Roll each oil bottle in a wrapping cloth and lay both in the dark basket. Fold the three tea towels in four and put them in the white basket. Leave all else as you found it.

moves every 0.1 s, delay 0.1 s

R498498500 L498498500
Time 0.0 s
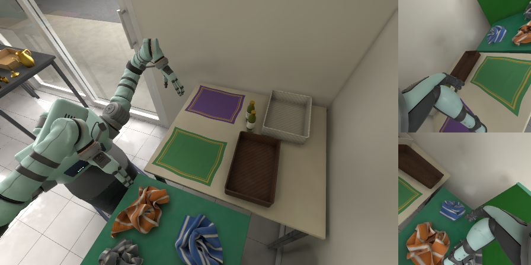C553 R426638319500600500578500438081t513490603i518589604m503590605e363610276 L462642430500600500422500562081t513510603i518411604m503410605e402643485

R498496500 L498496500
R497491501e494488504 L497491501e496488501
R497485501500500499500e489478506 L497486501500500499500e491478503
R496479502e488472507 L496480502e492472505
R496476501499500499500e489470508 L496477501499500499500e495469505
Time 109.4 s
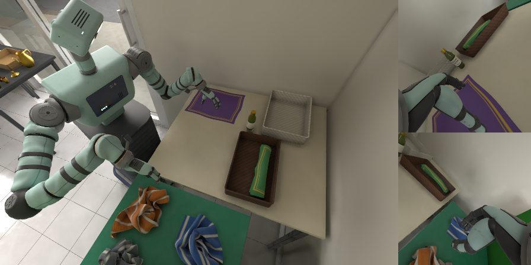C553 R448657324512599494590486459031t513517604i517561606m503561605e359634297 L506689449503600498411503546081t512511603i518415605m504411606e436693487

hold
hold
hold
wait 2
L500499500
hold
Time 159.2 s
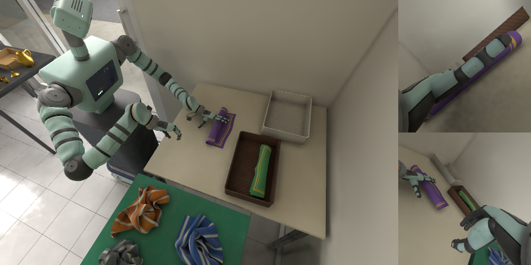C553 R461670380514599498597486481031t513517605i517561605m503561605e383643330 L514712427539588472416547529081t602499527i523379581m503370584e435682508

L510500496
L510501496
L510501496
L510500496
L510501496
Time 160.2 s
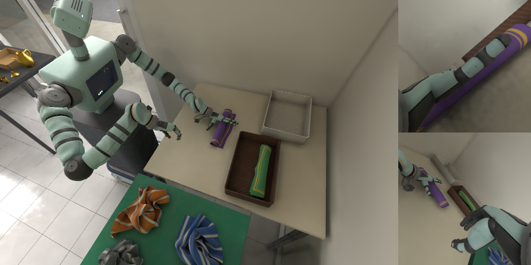C553 R461670380514599498597486481031t513517605i517561605m503561605e383643330 L525712423539588472416546529081t602499527i523379581m503371586e442677500

hold
L499498500
L498494500
L496489502
L493487504
L489489505e499501509
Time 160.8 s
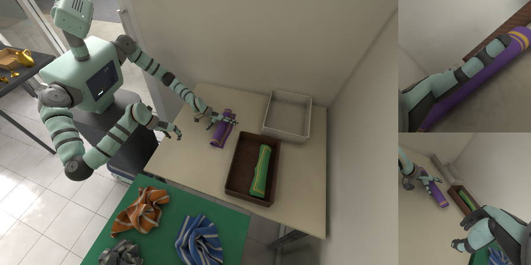C553 R461670380514599498597486481031t513517605i517561605m503561605e383643330 L524710423539588472416546529081t602499527i523379581m503371586e442677501

L486492506e497503510
L483495507e493506511
L480497507e490507512
L478498509
L477498510
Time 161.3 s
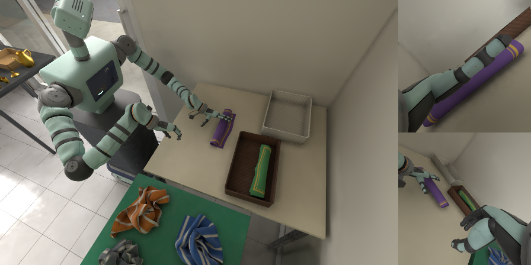C553 R461670380514599498597486481031t513517605i517561605m503561605e383643330 L516707426539588471416546529081t602499527i523379581m503371586e438680508

L485498507
L494498502
hold
hold
hold
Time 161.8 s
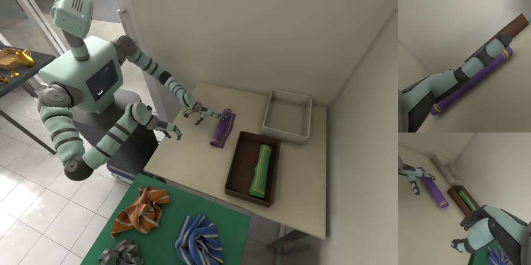C553 R461670380514599498597486481031t513517605i517561605m503561605e383643330 L510707429539588472416546529081t602499527i523379581m503371586e434682511

hold
L499498502
L498499505 B501499498
L497499508500499500500 B503499496
L497499510 B505498494
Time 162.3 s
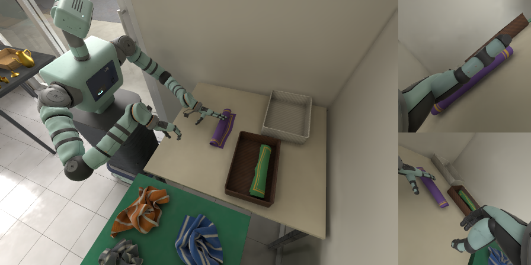C553 R461670380514599498597486481031t513517605i517561605m503561605e383643330 L510707429539588471416546529081t602499527i523379581m503371586e434682512

L496499513500498500500 B507498492
L494499517 B509497490
L493499521500498500500 B510496488
L493498523500497500500 B511496487
L492498524500497499500 B512496486
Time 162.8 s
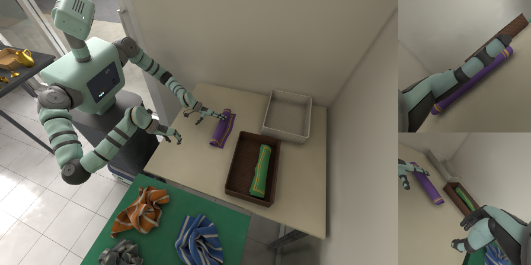C553 R462670373514599497597486478031t513517605i517561605m503561605e382643326 L510707429538588471416546529081t602499527i523379581m503371586e435683513

L491499527500497499500 B513495484
L491499529500496500500e489499522 B513495483
L491499529501496500500 B514495483
L490499531500496500500 B515494482
L490499531500496500500 B515494481
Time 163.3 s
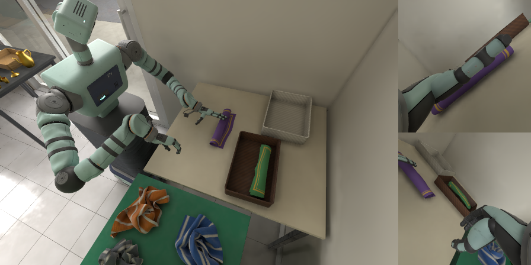C553 R462670361514599497595486472031t513517605i517561605m503561605e379643319 L510707429539588472416547529081t602499527i523379581m503371586e438684514

L490498530500496500500 B515494482
L490498530500497500500 B515494482
L490499530500497500500 B514495482
L491499529500496500500 B514495483
L491499528501496500500e487494519 B513495484
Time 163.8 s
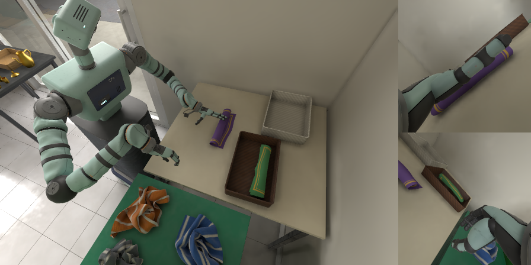C553 R461670347513599496593486465031t513517605i517561605m503561605e376643311 L510707429539588471416547529081t602499527i523379581m503371586e439682515

L492499525501497500500 B512495485
L492499522500497500500 B511496487
L493498520 B510496488
L494499518500498500500 B509497489
L495499515 B507498491
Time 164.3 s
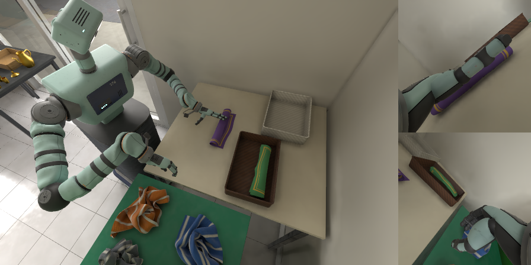C553 R460670336513599495591486460031t513517605i517561605m503561605e373643304 L510707429539588471416546529081t602499527i523379581m503371586e440679515

L496499511500499500500 B505498494
L497498508500499499500 B504498496
L498498505
hold
hold
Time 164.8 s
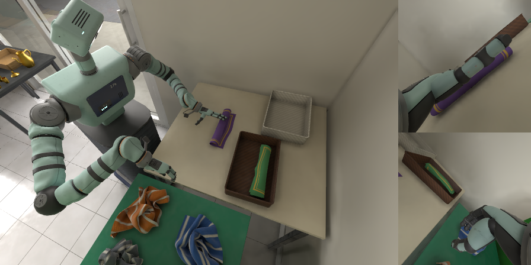C553 R459670331513599495590486458031t513517605i517561605m503561605e371643302 L510707429539587471417547529081t602499527i523379581m503371586e439678515

L499501501
L498504501
L498505501
L499504501
L499503501
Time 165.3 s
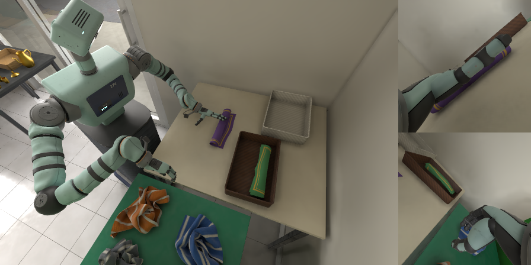C553 R459670331513599495590486458031t513517605i517561605m503561605e371643302 L509709429539587471417547529081t602499527i523379581m503371586e438678515

L499502501
L501501500
L502501499501499500500
L504501498
L507501498
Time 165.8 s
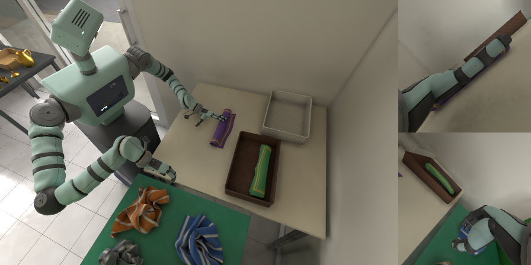C553 R459670331513599495590486458031t513517605i517561605m503561605e371643302 L510710429539587472417547529081t602499527i523379580m503370585e438679514

L509501497m500501501
L510500496
L511500495
L512500495
L513500495
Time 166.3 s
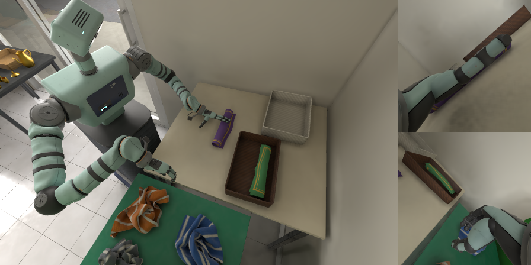C553 R459670331513599495590486458031t513517605i517561605m503561605e371643302 L515711427540588472417547529081t602499527i523379580m504370584e442680511

L513500495
L513499494e515498493
L512499494
L512499495
L511499496
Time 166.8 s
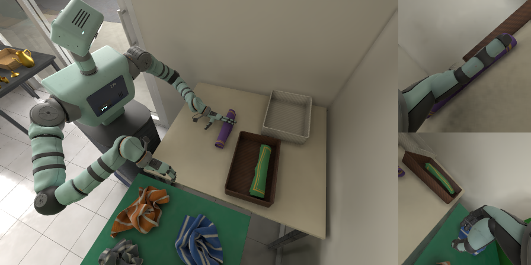C553 R459670331513599495590486458031t513517605i517561605m503561605e371643302 L523712424539588472416547529081t602499527i523379581m503371585e448679507

L510499496
L510499496
L510499496
L509499496
L509500496
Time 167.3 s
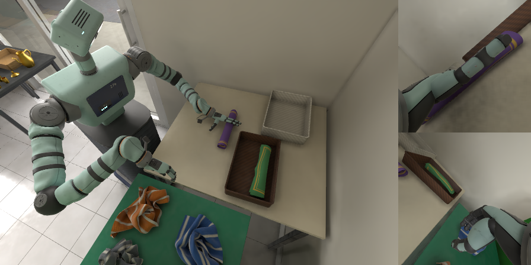C553 R459670331513599495590486458031t513517605i517561605m503561605e371643302 L529712421539588472416547529081t602499527i523379581m503371585e453679504

L509500496
L509500496
L509500496
L509500496
L508500496
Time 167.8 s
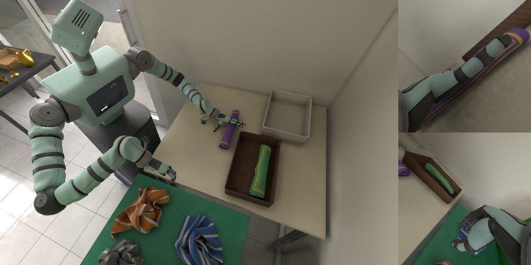C553 R459670331513599495590486458031t513517605i517561605m503561605e371643302 L534712419540588472416547529081t602499527i523379581m503371585e457679500

L508500496
L508499496
L509499497
L508499497
L508499496e509496494
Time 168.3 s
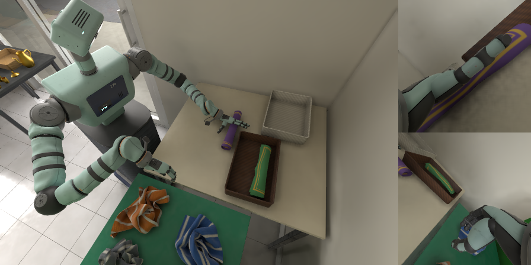C553 R459670331513599495590486458031t513517605i517561605m503561605e371643302 L540712417539588472416547529081t602499527i523379581m503371585e461678497

L507500497
L504500498
hold
hold
hold
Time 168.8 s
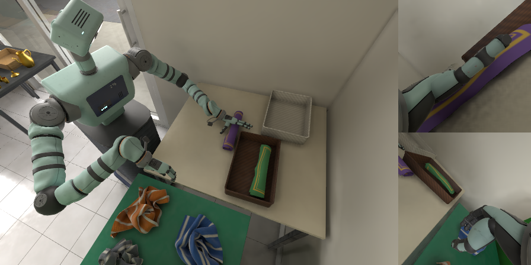C553 R459670331513599495590486458031t513517605i517561605m503561605e371643302 L543712415539588472416547529081t602499527i523379581m503371585e463676495

L499500500
L499499500
L499497500
L499495501
L499492501
L499490500
L499488500
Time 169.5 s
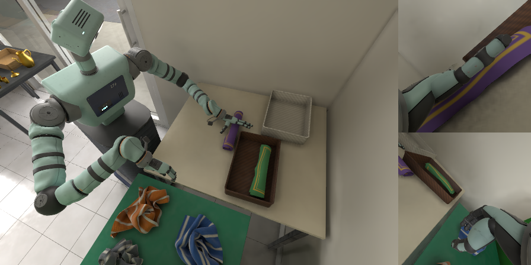C553 R459670331513599495590486458031t513517605i517561605m503561605e371643302 L543710416539588472416547529081t602499527i523379581m503371585e464676496

L499486500
L498484500502501502500
L498483500505501504500
L497481500506500505500
L496479500506500505500
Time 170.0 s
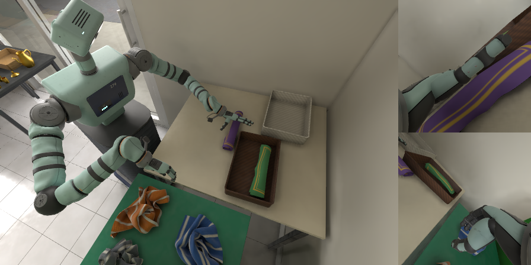C553 R459670331513599495590486458031t513517605i517561605m503561605e371643302 L542703416537590475415543531081t602499527i523379581m503371585e467672497

L495478500506501505500
L494476500507501505500
L493475501507500505500e515483499
L493476501506500504500
L495484501503501503500
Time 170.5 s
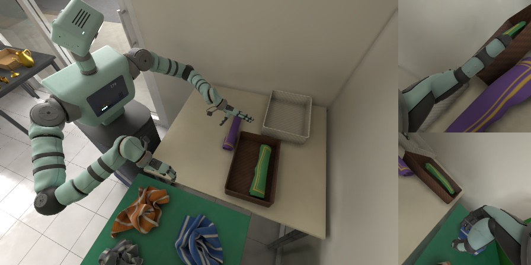C553 R459670331513599495590486458031t513517605i517561605m503561605e371643302 L540692416528595487412531536081t602499527i523379581m503371585e474664498

L498493500501501501500
hold
hold
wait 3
L500498500
hold
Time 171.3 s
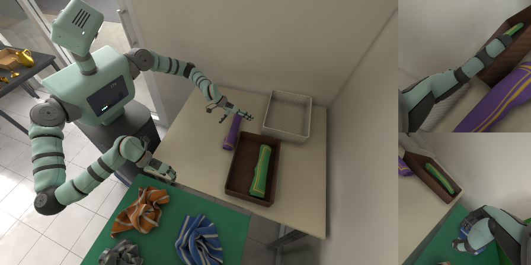C553 R459670331513599495590486458031t513517605i517561605m503561605e371643302 L539688416526596489412528538081t602499527i523379581m503371585e476662498

hold
hold
Lt500502503i500501502
Lt492509526i498508509m500505505
Lt474516549i497515515m500517514
Lt450518558i496523518m500529517
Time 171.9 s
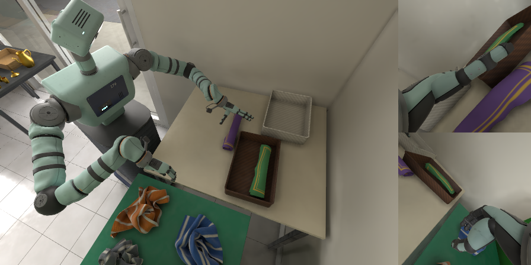C553 R459670331513599495590486458031t513517605i517561605m503561605e371643302 L539688416526596489412528538081t599502543i522384586m503374588e476662498

Lt428506550i497523515m500531514
Lt438497529i498518509
Lm500512502
hold
Lt491498501
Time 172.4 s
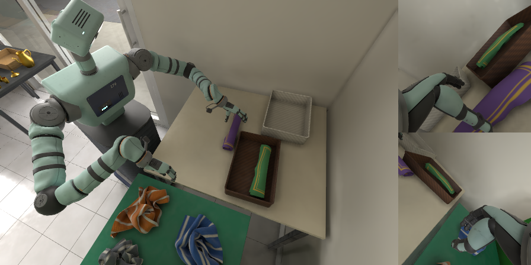C553 R459670331513599495590486458031t513517605i517561605m503561605e371643302 L539688416526596489412528538081t520512603i518411604m504409605e476662498

L499501500500499501500t494493501i500508501m500506500
L499505499t496492501
L499508499501499502500t498493501i500506501m500506500
L499509500501499502500t499496501i500504501m500502501
L499509500501499502500t499499500i500501500m500503500
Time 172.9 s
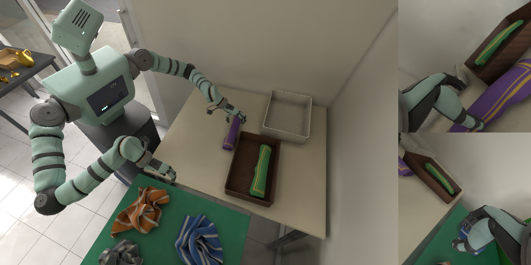C553 R459670331513599495590486458031t513517605i517561605m503561605e371643302 L539691416523597490410525537073t513503604i518419605m504416605e476663497

L499508500501499502500
L499508499501499502500i500499500m500502500
L499508500
L499508500
L499507500
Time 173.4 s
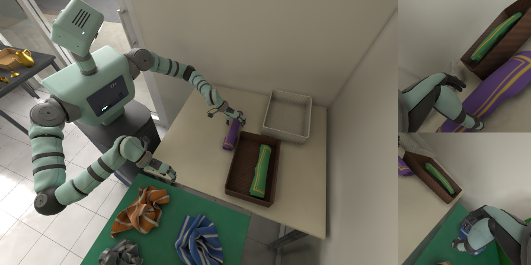C553 R459670331513599495590486458031t513517605i517561605m503561605e371643302 L539697416520598492409522536071t512502604i518419605m504419605e476664495

L499507501
L499508501
L499505500
L499501500
hold
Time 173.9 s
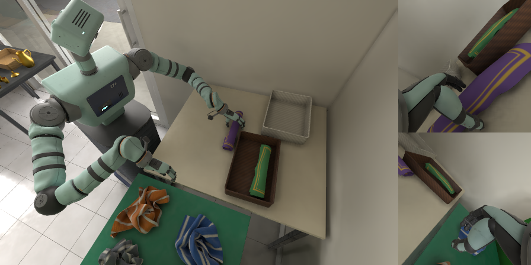C553 R459670331513599495590486458031t513517605i517561605m503561605e371643302 L539701416521598492409522536071t512502604i518419605m504419605e474666494

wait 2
Lt500495500i500505500m500505500
hold
Lt500495500i500505500m500505500
Lt500495500i500505500m500505500
Lt500495500i500505500m500505500
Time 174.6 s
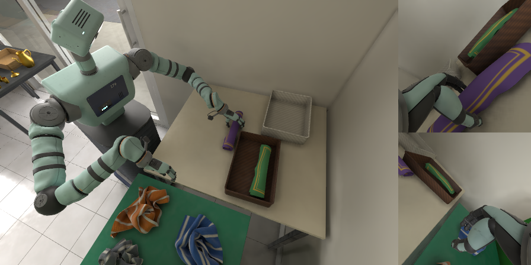C553 R459670331513599495590486458031t513517605i517561605m503561605e371643302 L539702416521598492409522536060t512497604i518424605m504424605e474666494

Lt500495500i500505500m500505500
Lt500495500i500505500m500505500
Lt500496500i500505500m500505500
Lt500496500i500505500m500505500
Lt500496500i500505500m500505500
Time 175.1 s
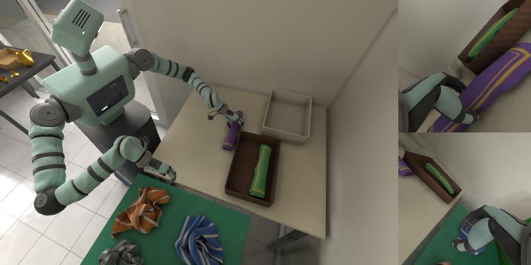C553 R459670331513599495590486458031t513517605i517561605m503561605e371643302 L539702416521598492409522536046t512490604i518432605m504432605e474666494

Lt500496500i500505500m500505500
Lt500496500i500505500m500505500
Li500505500m500505500
Lt500495500i500505500m500506500
Lt500499500i500506500
Lt500499500i500506500m500502499
Lt500499500i500507500
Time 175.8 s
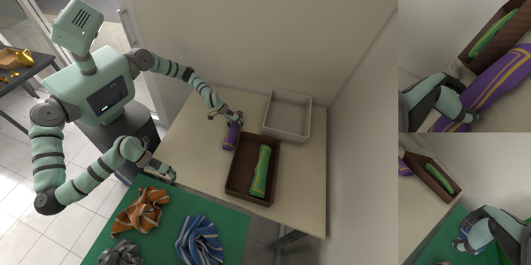C553 R459670331513599495590486458031t513517605i517561605m503561605e371643302 L539701416521598492409522536041t512490605i518437606m504437606e474666494

Li500504499m500502499
Lt501489499i500508498m500505499
Lt501481497i499512496m500507498
Lt502476496i499515496m500508498
hold
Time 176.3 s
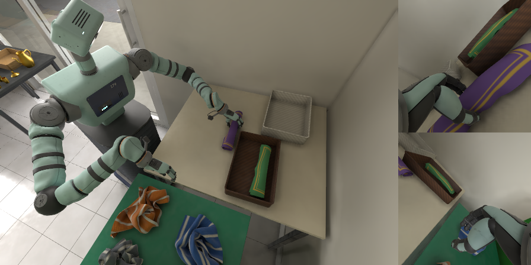C553 R459670331513599495590486458031t513517605i517561605m503561605e371643302 L539701416521598492409522536040t512491605i518440606m504439605e474666494

hold
hold
L498493501
L497486501
L497482501m500508498
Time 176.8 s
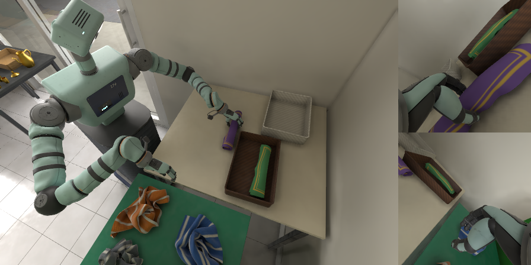C553 R459670331513599495590486458031t513517605i517561605m503561605e371643302 L539700416520598492409522536039t512491605i518440605m504439605e474666495

L497481501
L498481500
L499481500500500499500i500515496
L499479498
L500478496
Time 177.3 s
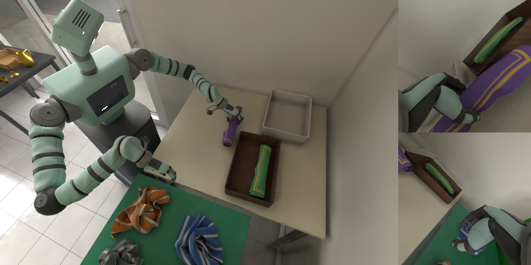C553 R459670331513599495590486458031t513517605i517561605m503561605e371643302 L538691416521597492409523536039t512491605i518440605m504439605e476663496

L501477492
L501477489e511492489
L502480487
L502484485
L502489480499500499500
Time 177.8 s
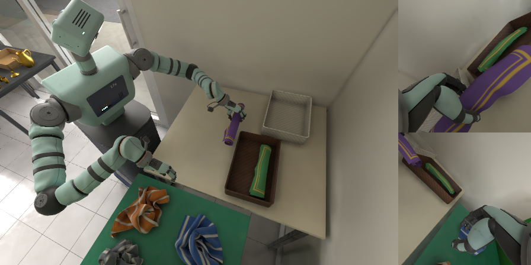C553 R459670331513599495590486458031t513517605i517561605m503561605e371643302 L540681411521597492409523536039t512491605i518440605m504439605e481660491

L502494476
L502496469499500498500
L502496463499499498500
L502496458499499498500
L501496456
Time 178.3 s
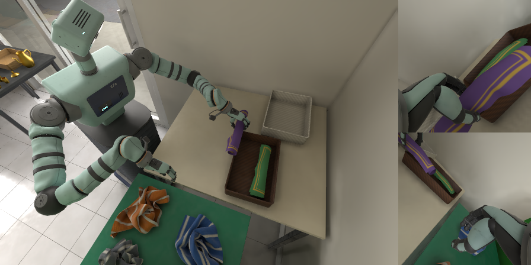C553 R459670331513599494590486458031t513517605i517561605m503561605e371643302 L542679394524597491410525534039t512491605i518440605m504439605e484661476

L501496457499500498500
L502496460499500497500
L502497466
L503498472499499498500
L504502478
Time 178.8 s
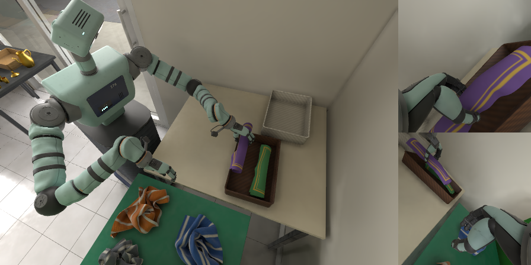C553 R459670331513599495590486458031t513517605i517561605m503561605e371643302 L543678372527596490410528534039t512491605i518440605m504439605e485660455

L503506483
L503512486
L504516488
L502518491e498497488
L501517494
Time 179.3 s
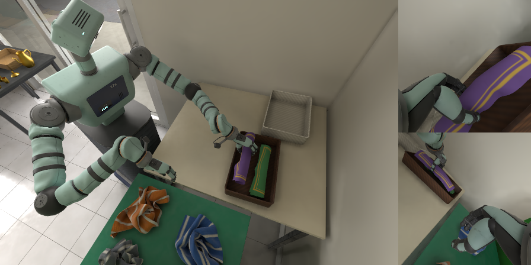C553 R459670331513599495590486458031t513517605i517561605m503561605e371643302 L546686363527596490410529533039t512491605i518440605m504439605e483658444

L500514497
L499512500
L499510502
L499509502
L498509501
